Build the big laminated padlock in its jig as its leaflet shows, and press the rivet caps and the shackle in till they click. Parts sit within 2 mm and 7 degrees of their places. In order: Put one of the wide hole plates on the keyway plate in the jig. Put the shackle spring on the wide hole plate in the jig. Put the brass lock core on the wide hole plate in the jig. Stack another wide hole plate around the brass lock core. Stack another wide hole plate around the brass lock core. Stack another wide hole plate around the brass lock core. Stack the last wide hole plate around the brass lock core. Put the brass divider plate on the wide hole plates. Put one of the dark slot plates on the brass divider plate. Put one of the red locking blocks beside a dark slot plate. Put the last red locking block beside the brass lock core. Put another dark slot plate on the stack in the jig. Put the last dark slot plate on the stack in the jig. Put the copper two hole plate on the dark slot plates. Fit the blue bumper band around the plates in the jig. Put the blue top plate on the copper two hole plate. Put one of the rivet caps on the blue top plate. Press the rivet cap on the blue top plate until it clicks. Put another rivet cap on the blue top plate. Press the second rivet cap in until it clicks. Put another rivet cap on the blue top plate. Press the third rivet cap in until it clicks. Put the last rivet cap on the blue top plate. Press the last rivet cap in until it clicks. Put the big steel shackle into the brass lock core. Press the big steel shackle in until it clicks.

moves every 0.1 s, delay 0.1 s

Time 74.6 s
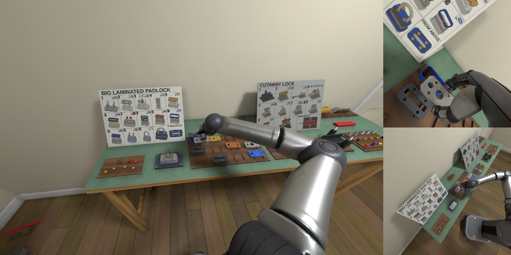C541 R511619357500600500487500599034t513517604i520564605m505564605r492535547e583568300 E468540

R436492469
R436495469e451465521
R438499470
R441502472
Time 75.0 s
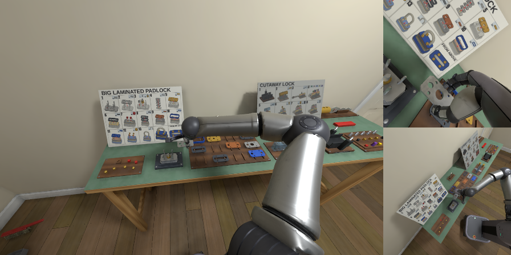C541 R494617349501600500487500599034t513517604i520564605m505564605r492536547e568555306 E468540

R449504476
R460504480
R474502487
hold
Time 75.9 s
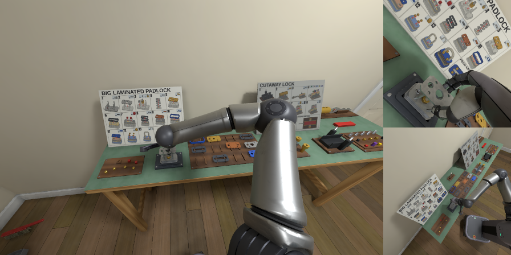C541 R479619342500600500487500599034t513517604i520564605m505564605r492536547e553550309 E468540

R500501498499500504500
R500502498
R499504499500500503500
R499506499
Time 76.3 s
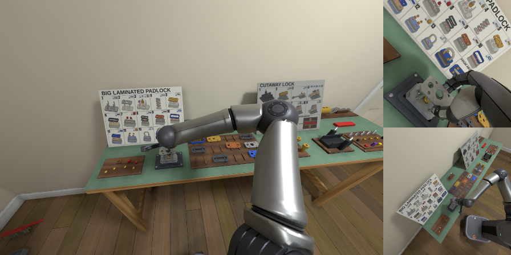C541 R479620341497600499487501599034t513517604i520564605m505564605r492536547e555551309 E468540

R499506499
R500506499
R500506499
R500506499
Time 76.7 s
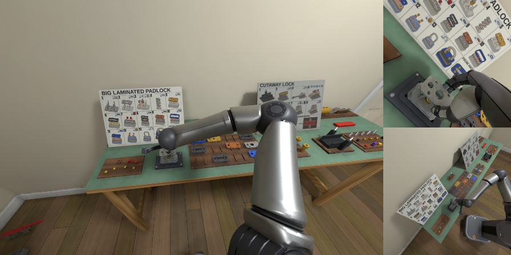C541 R479622341496600499487500599034t513517604i520564605m505564605r492536547e555552310 E468540

R499507499
R499507499
R499507499
R500506499
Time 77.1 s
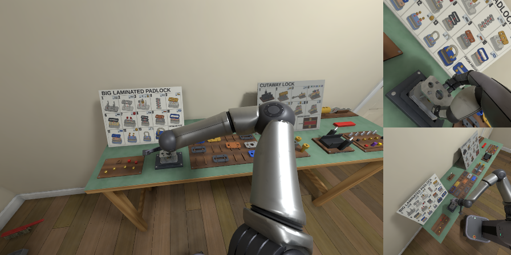C541 R479625341496600499487500599034t513517604i520564605m505564605r492536547e554552310 E468540

R500506499
R500506499e500506502
R499506499
R499506499
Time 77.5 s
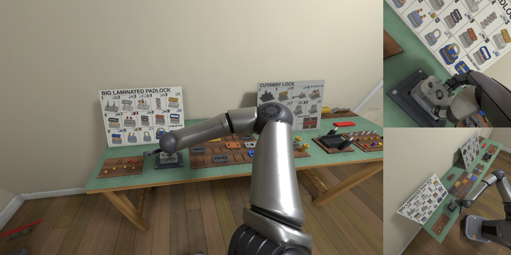C541 R479627341496600499487500599034t513517604i520564605m505564605r492536547e554553311 E468540

R499506499
R500506499
R500506499
R500507499
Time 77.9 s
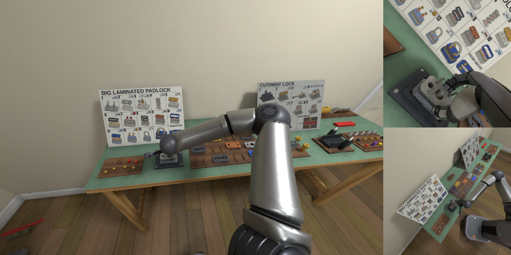C541 R479629341496600499487500599034t513517604i520564605m505564605r492536547e553554312 E468540

R499506499
R499504499
R499502499
hold
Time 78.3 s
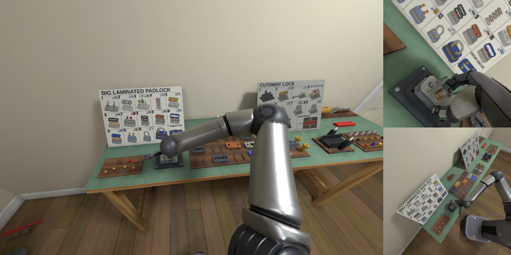C541 R479630342496600499487500599034t513517604i520564605m505564605r492536547e553555312 E468540

hold
Rt500516496i499491498m500492498r500501500
Rt500506499i500497499m500497499r500501500
Rt500499500i500501500m500501500r500499500
Rt500498500i500502500m500502500r500499500
